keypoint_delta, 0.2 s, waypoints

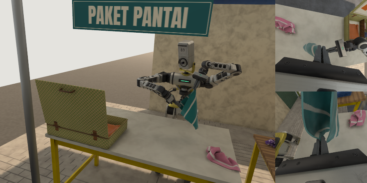R 382 543 1508, 81 59 -2, -6 5 -100, 3. L 467 369 1445, -41 86 -30, -82 -21 53, 3. Base. Camera 808, 2 28 96, 100 -6 0

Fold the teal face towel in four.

R501478509480524495480525504 L503510504506507506519512513 B500500500
